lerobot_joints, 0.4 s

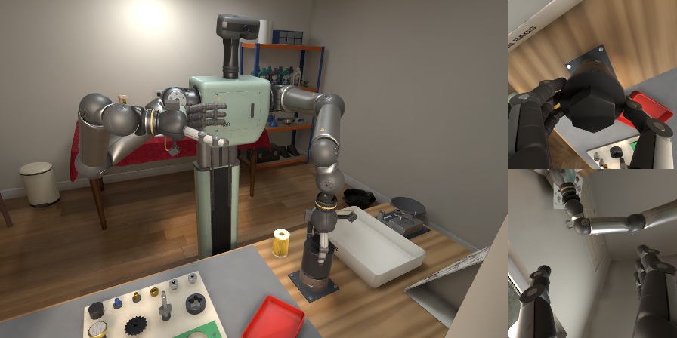R joints 27 57 14 116 -63 34 -3, 505 -223 513, 33 94 -7, -92 34 20, 126, tips 0 -75 145, 23 74 147, 0 74 147, -23 74 147. L joints 97 1 -115 54 -74 20 -67, 645 39 145, 0 1 -100, 85 -53 -1, 84, tips 0 51 144, 23 -46 147, 0 -50 146, -23 -43 146. Torso joints 769. Base. Camera 1137 -471 710, -80 44 -42, 46 88 5
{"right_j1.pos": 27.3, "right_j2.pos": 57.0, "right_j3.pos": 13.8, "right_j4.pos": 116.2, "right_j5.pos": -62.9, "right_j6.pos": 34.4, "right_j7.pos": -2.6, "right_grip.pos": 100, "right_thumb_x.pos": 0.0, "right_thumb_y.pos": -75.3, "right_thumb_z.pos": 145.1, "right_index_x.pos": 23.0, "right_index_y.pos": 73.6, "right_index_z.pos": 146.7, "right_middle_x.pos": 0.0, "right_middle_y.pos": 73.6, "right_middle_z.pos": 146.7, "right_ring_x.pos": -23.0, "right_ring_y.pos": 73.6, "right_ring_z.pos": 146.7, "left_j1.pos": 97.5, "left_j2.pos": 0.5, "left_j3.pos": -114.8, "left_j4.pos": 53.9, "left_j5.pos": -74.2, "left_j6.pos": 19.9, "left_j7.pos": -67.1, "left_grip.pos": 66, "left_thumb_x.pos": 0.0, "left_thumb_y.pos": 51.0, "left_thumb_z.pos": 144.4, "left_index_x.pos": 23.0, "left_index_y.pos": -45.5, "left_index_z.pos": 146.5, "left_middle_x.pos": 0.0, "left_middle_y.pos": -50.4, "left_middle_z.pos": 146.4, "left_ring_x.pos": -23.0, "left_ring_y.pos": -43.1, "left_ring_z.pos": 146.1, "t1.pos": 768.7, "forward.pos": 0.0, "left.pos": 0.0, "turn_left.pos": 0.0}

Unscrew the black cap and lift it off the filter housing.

{"right_j1.pos": 27.2, "right_j2.pos": 56.9, "right_j3.pos": 14.1, "right_j4.pos": 116.5, "right_j5.pos": -62.9, "right_j6.pos": 34.3, "right_j7.pos": -2.4, "right_grip.pos": 100, "right_thumb_x.pos": 0.0, "right_thumb_y.pos": -75.3, "right_thumb_z.pos": 145.1, "right_index_x.pos": 23.0, "right_index_y.pos": 73.6, "right_index_z.pos": 146.8, "right_middle_x.pos": 0.0, "right_middle_y.pos": 73.6, "right_middle_z.pos": 146.8, "right_ring_x.pos": -23.0, "right_ring_y.pos": 73.6, "right_ring_z.pos": 146.8, "left_j1.pos": 97.9, "left_j2.pos": 1.4, "left_j3.pos": -115.0, "left_j4.pos": 55.9, "left_j5.pos": -73.3, "left_j6.pos": 19.3, "left_j7.pos": -16.8, "left_grip.pos": 55, "left_thumb_x.pos": 0.0, "left_thumb_y.pos": 7.7, "left_thumb_z.pos": 134.8, "left_index_x.pos": 23.0, "left_index_y.pos": -21.5, "left_index_z.pos": 143.5, "left_middle_x.pos": 0.0, "left_middle_y.pos": -26.4, "left_middle_z.pos": 144.4, "left_ring_x.pos": -23.0, "left_ring_y.pos": -20.1, "left_ring_z.pos": 143.2, "t1.pos": 769.1, "forward.pos": 0.0, "left.pos": 0.0, "turn_left.pos": 0.0}
